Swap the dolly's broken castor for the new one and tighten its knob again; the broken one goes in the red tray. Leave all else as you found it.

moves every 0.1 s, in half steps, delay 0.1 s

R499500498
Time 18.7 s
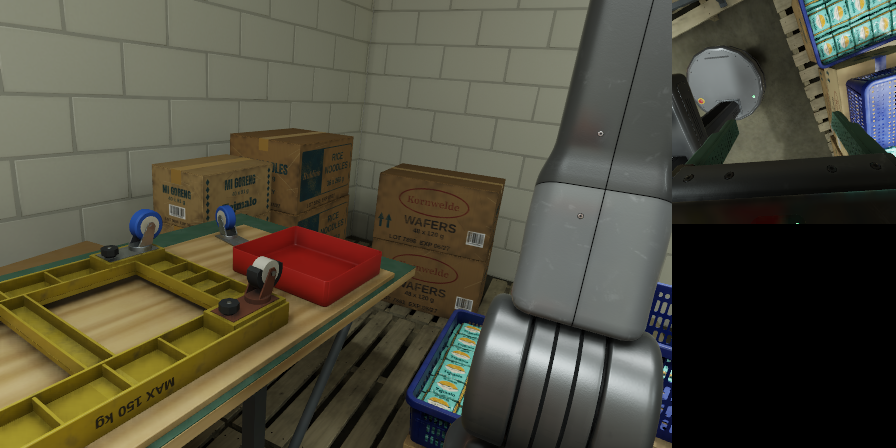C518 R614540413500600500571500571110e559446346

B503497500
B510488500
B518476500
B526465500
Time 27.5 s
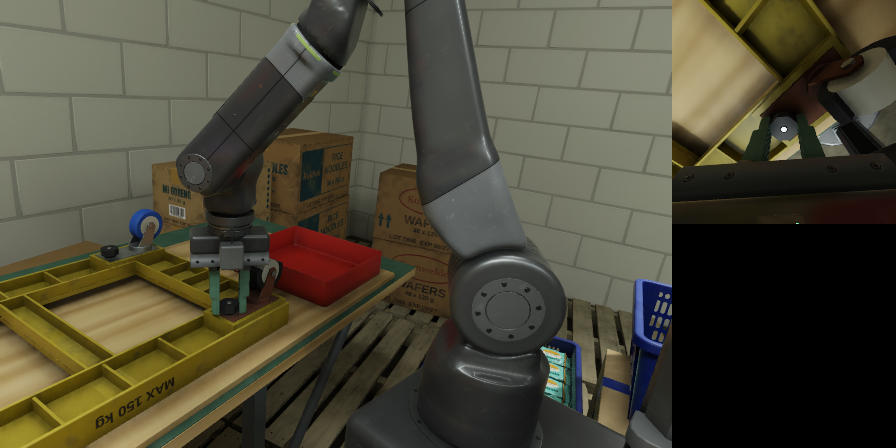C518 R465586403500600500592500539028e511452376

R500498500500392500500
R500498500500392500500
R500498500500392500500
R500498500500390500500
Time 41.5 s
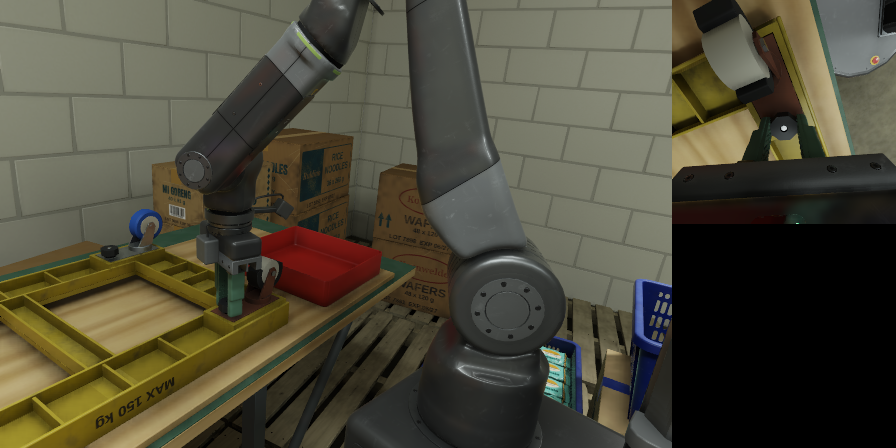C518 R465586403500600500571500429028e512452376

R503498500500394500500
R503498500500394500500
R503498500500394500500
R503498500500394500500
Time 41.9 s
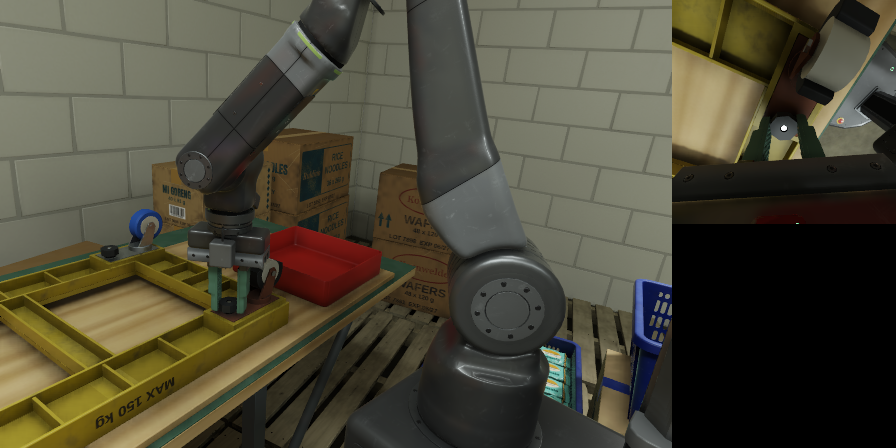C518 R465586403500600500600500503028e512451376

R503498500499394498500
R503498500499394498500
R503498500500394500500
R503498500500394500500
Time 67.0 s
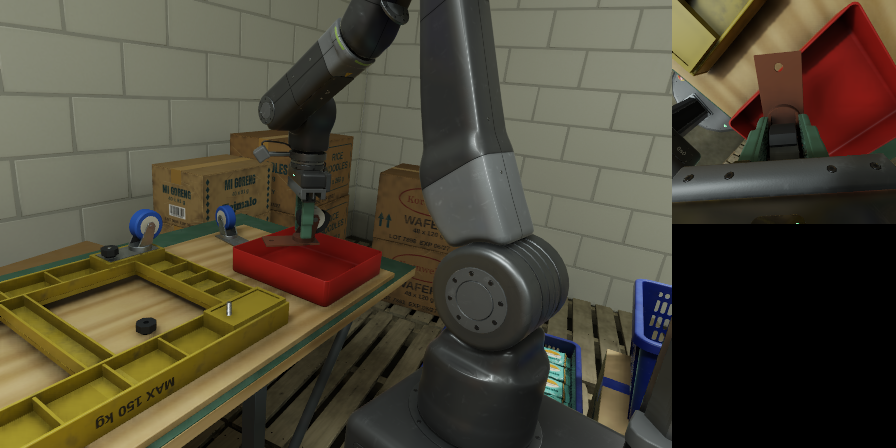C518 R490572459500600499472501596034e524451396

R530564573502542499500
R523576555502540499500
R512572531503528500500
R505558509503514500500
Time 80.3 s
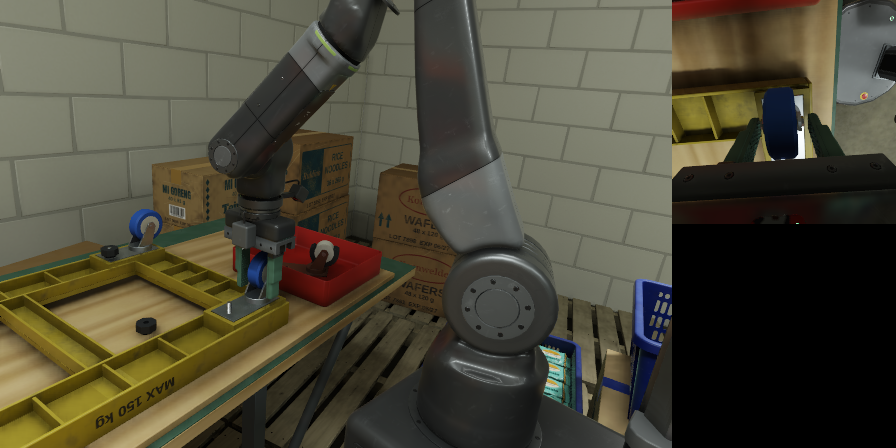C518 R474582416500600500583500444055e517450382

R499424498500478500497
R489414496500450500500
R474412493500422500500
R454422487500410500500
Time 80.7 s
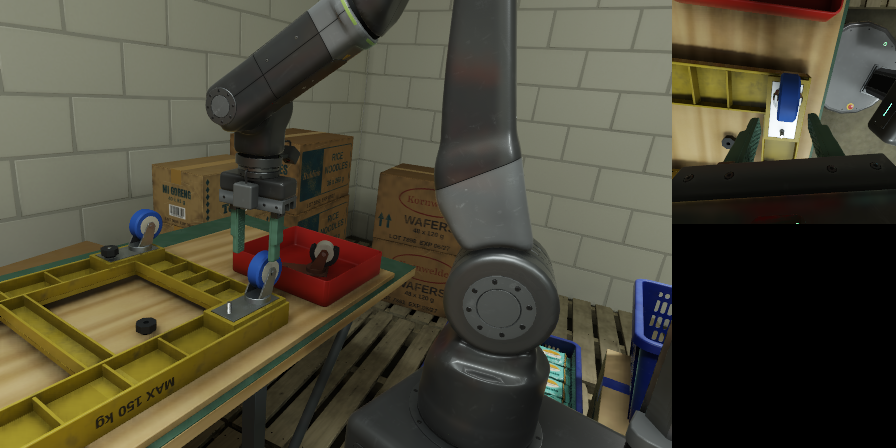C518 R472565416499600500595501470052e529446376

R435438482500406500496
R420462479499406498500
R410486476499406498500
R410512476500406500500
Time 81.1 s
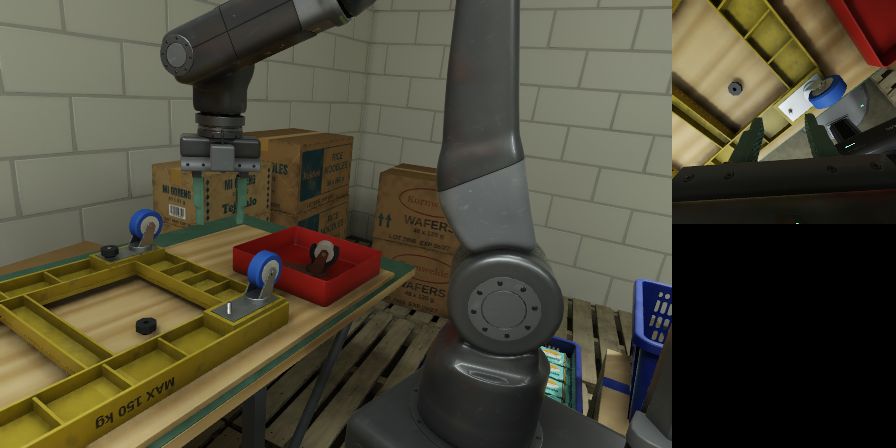C518 R457554412500600500592500540048e528446374

R416534477501406502497
R426554480500406500500
R438568483498406501500
R454580487498406501500
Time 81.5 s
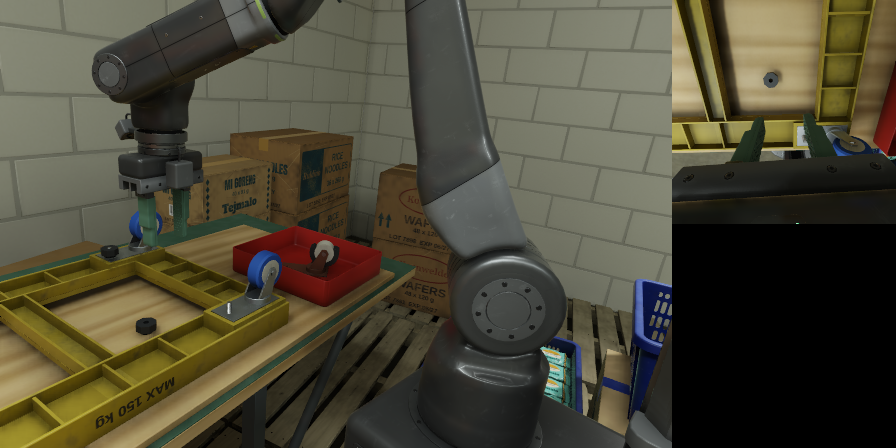C518 R439563407501600500542499591045e511452376

R470584491500410503500
R483578495501422502500
R496566498500438500500
R500548500498466501500
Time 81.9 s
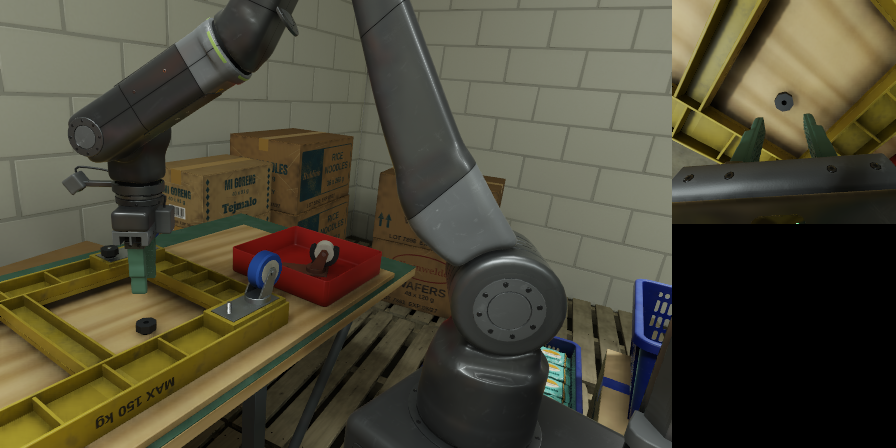C518 R432581405501600500479500598045e496459377

R503530500500490503500
R503514500
hold
R503498500
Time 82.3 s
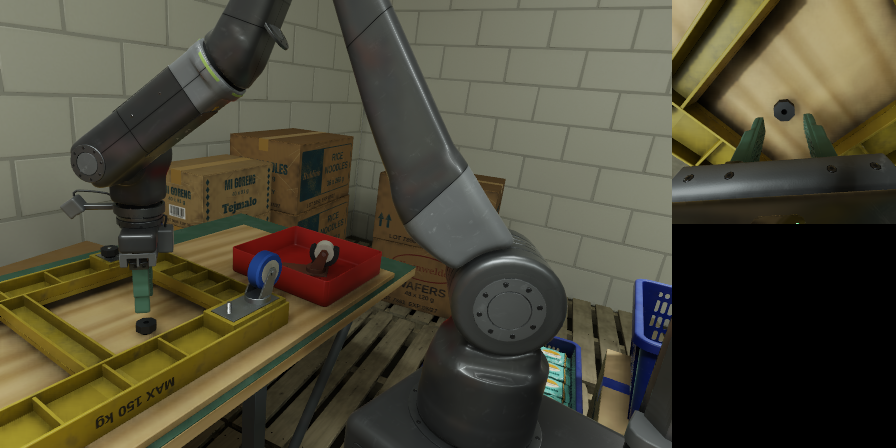C518 R432587405500600500470500595045e492462378

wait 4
R504498499
hold
hold
hold
R501514502500502500500
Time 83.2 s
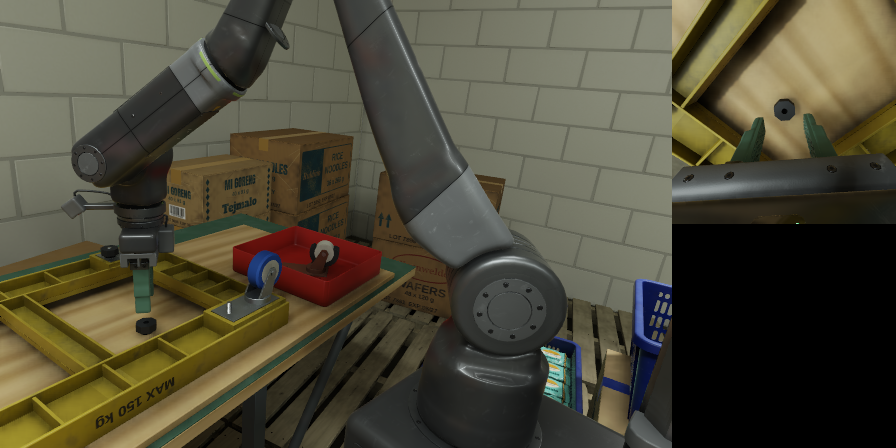C518 R432587405500600500470500595045e492462378

R501532502500504500500
R501542502
R503542500
R503534500
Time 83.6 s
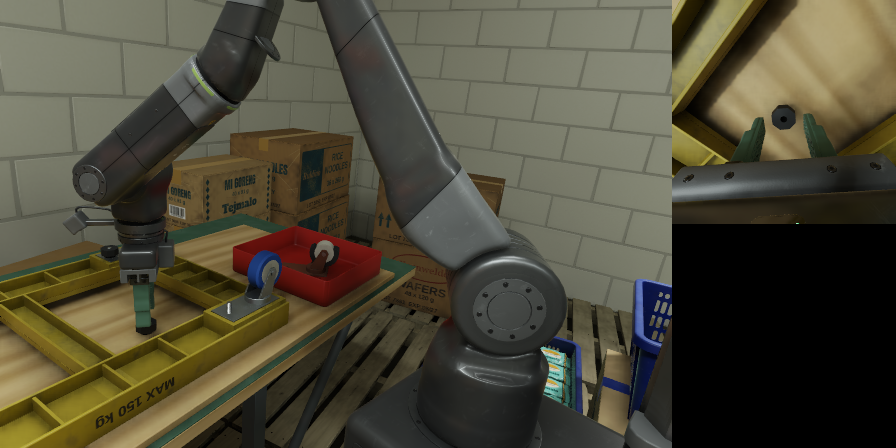C518 R432594405500600500472500596045e488465379

R503524500
R503510500
hold
hold
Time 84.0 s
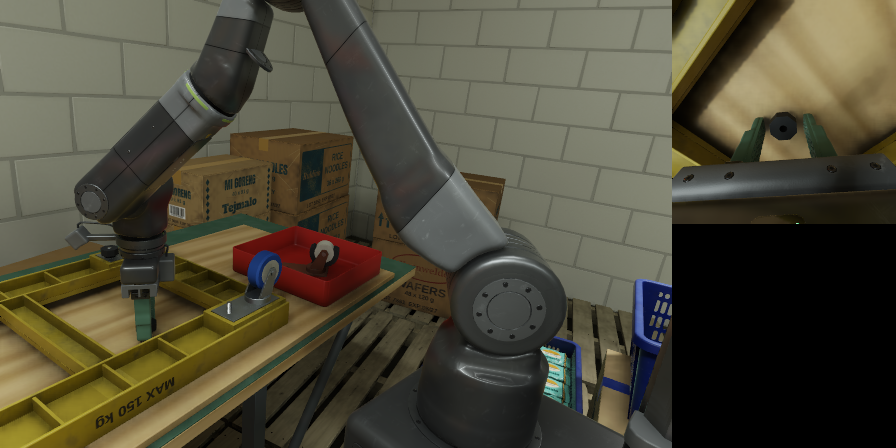C518 R432599405500600500472500596045e485468379

R502498499500500500460
R502500499500500500460
R503500500500500500460
hold
R503496500500500500465
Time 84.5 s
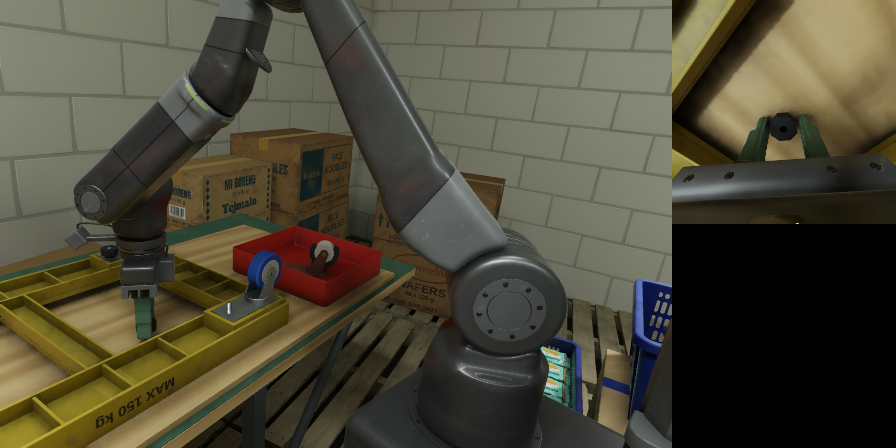C518 R432599405500600500472500596029e484468379

hold
hold
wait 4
R503482500500498500500
R504460499500488500500
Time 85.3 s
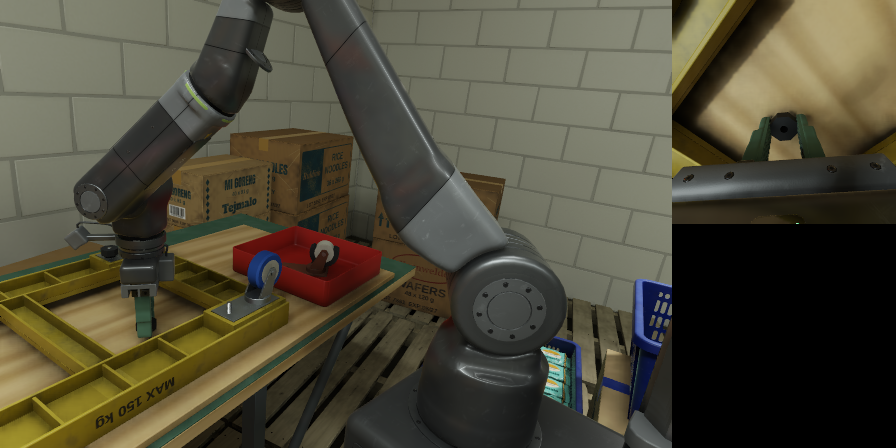C518 R432598405500600500472500596028e484468379

R514438499500458500500
R524426499500428500500
R544424498500412500500
R563432496500406500500
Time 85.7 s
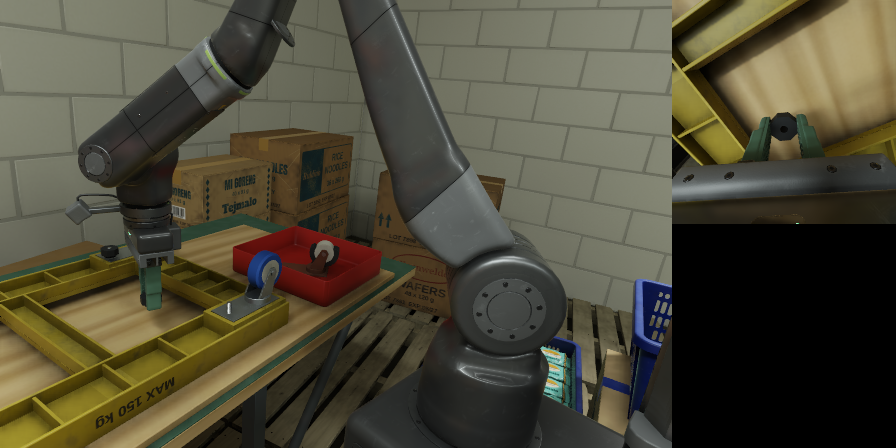C518 R436585405500600500437500578028e493461378

R580446495500404500500
R588460495500402500500
R590478495500402500500
R588494495500408500500
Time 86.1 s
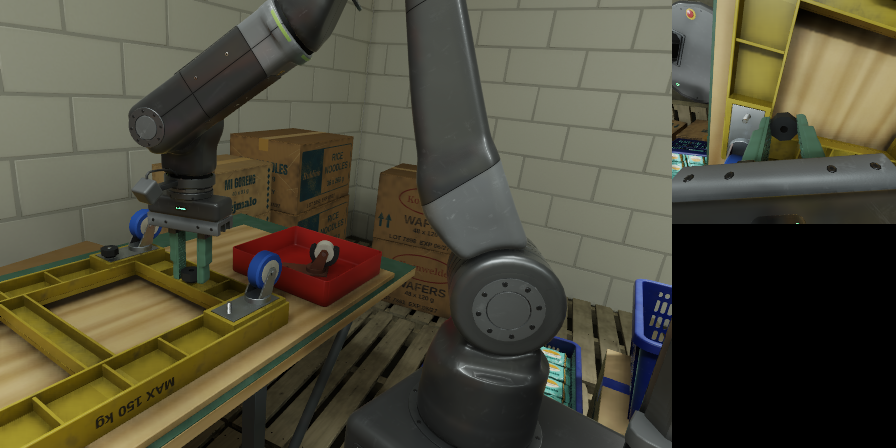C518 R453574404499600500401499515028e511452375

R566514496499428498500
R539528497499448498500
R517530499502472499500
R504524499
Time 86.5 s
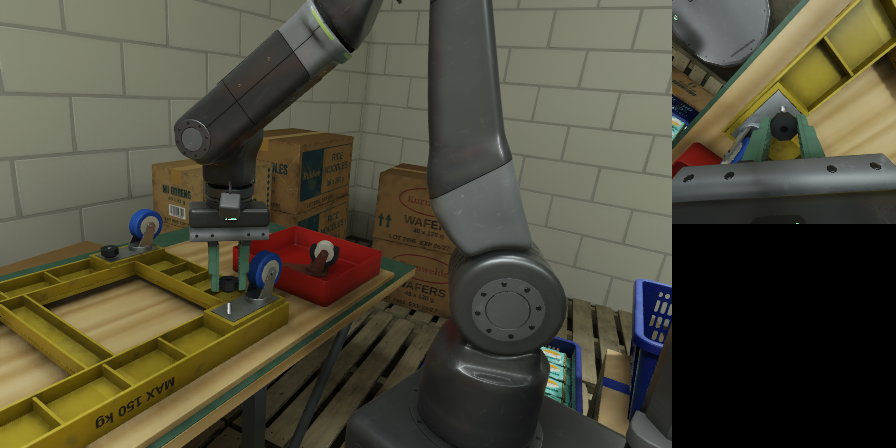C518 R465578403500600500406500466028e519449375

R500512500
hold
hold
hold
hold
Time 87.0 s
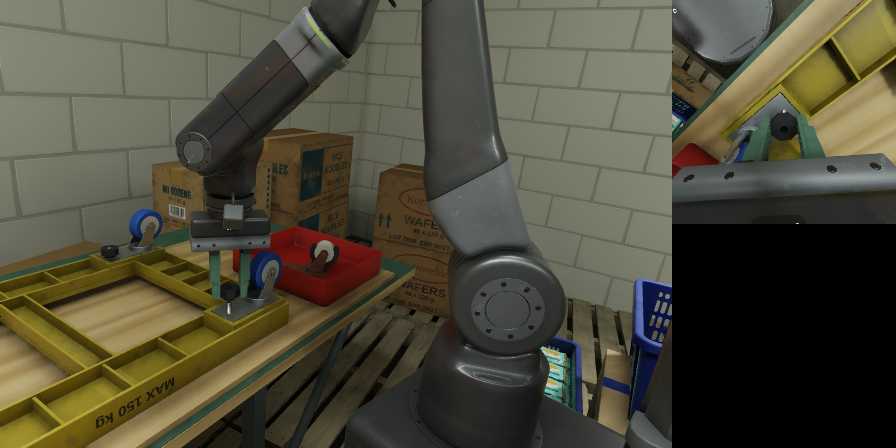C518 R465580403500600500406500465028e517450375

R502500499
hold
R502504499
R500508500
R500512500
R502516499
R503518500
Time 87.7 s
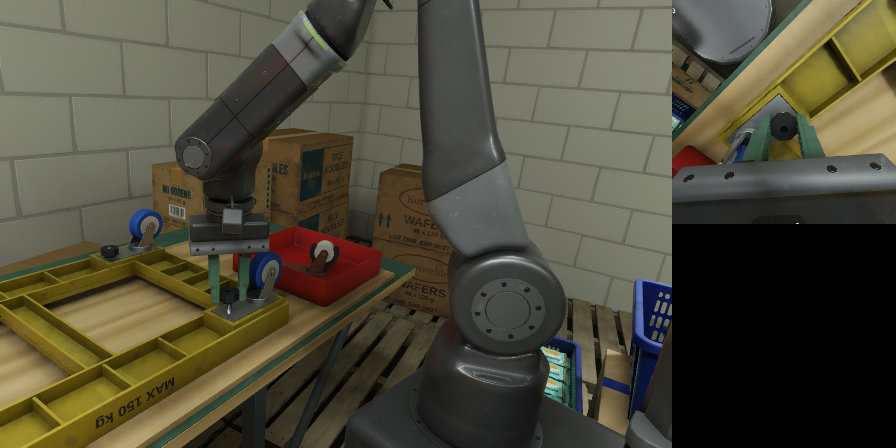C518 R465582403500600500406500465028e515450375

R501518502
R503510500
hold
hold
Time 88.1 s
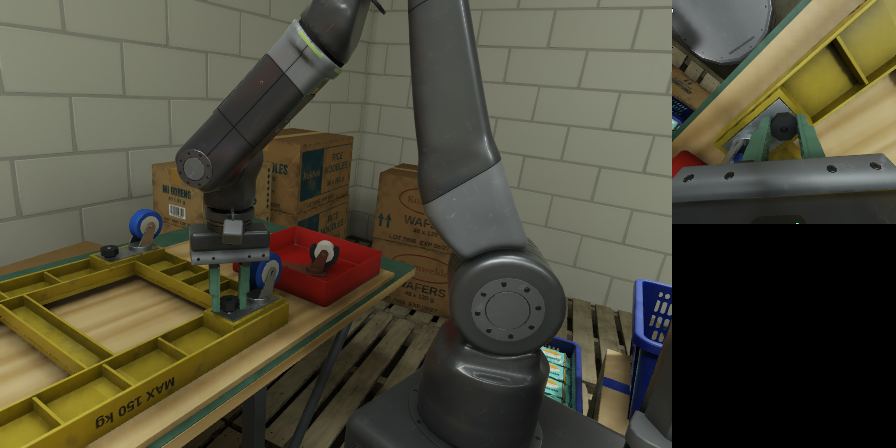C518 R465585403500600500406500465028e512451376

R500502500500534500500
R500502500500570500500
R500502500500590500500
R502502499500600500500
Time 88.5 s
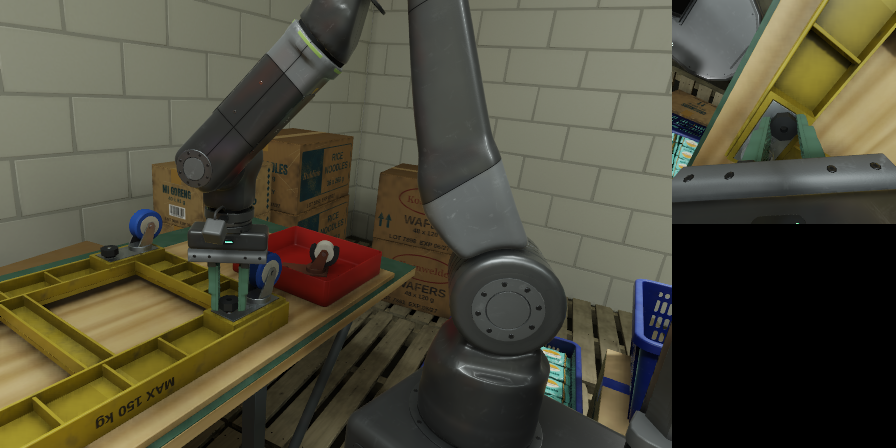C518 R465585403500600500400500499028e512451376

R503502500500604500500
R503502500500604500500
R503502500500604500500
R502502499500604500500
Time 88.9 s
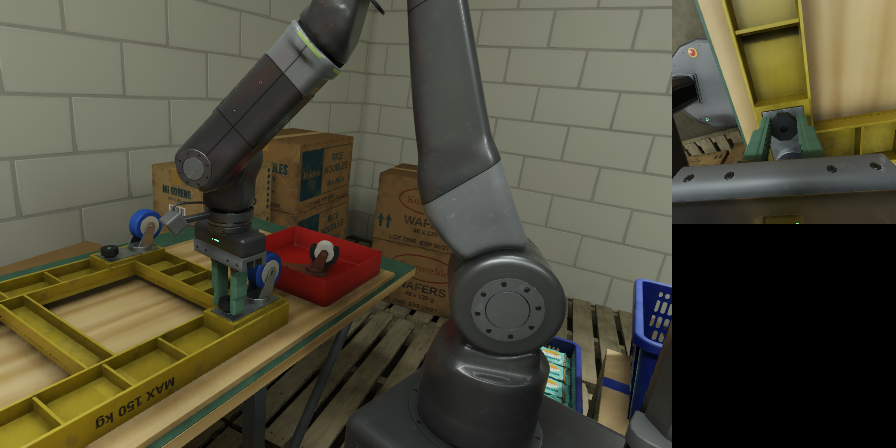C518 R465585403500600500428500569028e512451376

R502502499500604500500
R502502499500606500500
R502502499500606500500
R502502499500604500500
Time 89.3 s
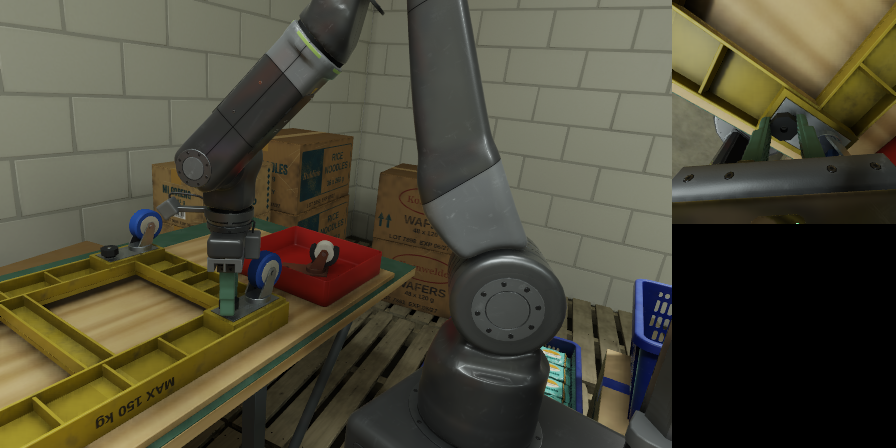C518 R465585403500600500499500600028e512451376

R502502499500604500500
R502502499500604500500
R502502499500604500500
R502502499500604500500
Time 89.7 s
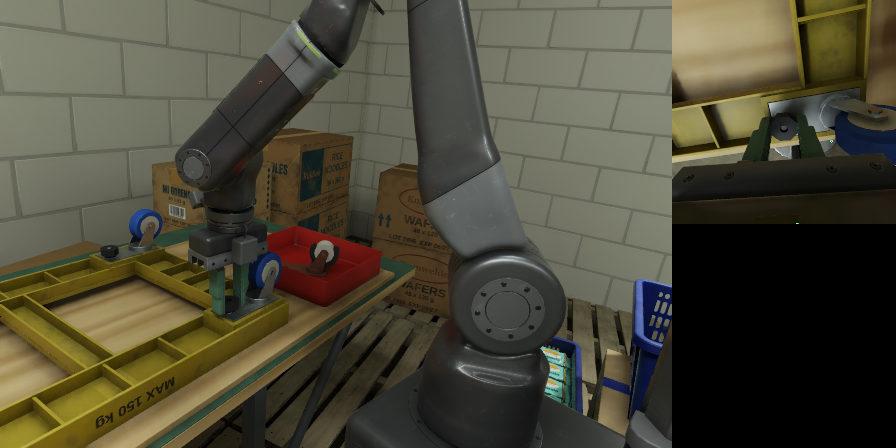C518 R465585403500600500570500572028e512451376

R502502499500606500500
R502502499500606500500
R502502499500604500500
R502502499500604500500
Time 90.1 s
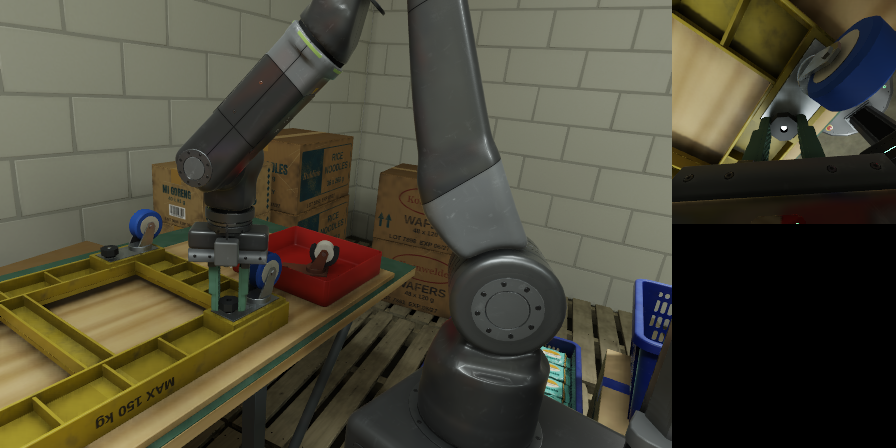C518 R465585403500600500600500500028e512451376

R500502497500604500500
R500502497500604500500
R500502497500604500500
R502502499500602500500
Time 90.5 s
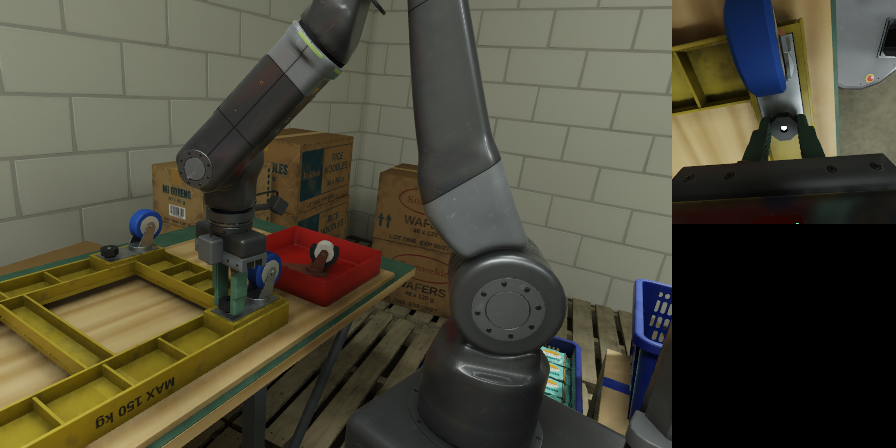C518 R465585403500600500571500430028e512451376

R500502500500594500500
R500502500500578500511
R500502500500544500500
R499502498500516500500
